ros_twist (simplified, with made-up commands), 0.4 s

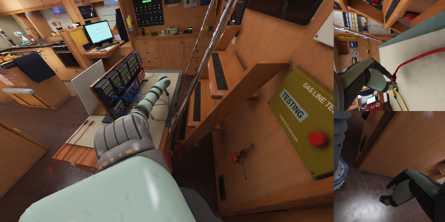R 133 -339 511, 0 0 -100, 99 17 0, 13, tips 13 22 105, 13 57 105, 6 37 62. L 371 803 873, -31 59 -75, -89 -46 1, 1, tips 12 -30 104, 13 -50 107, 6 -37 53. Base. Head 62 42. Camera 90 76 1381, 27 66 -70, 88 -47 -10

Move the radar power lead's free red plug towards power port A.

right_twist: {linear: {x: 0.001, y: 0.001, z: 0.000}, angular: {x: 0.00, y: 0.00, z: 0.00}}
right_gripper: {position: 0.013}
right_thumb: {thumb_x: 0.000, thumb_y: 0.000, thumb_z: 0.000}
right_index: {index_x: 0.000, index_y: 0.000, index_z: 0.000}
right_middle: {middle_x: 0.000, middle_y: 0.000, middle_z: 0.000}
left_twist: {linear: {x: -0.003, y: 0.008, z: -0.059}, angular: {x: 0.00, y: 0.00, z: 0.01}}
left_gripper: {position: 0.000}
left_thumb: {thumb_x: 0.000, thumb_y: 0.016, thumb_z: 0.007}
left_index: {index_x: -0.002, index_y: -0.015, index_z: 0.005}
left_middle: {middle_x: 0.000, middle_y: 0.000, middle_z: 0.000}
cmd_vel: {linear: {x: 0.000, y: 0.000}, angular: {z: 0.000}}
head: {pan: 0.00, tilt: 0.00}
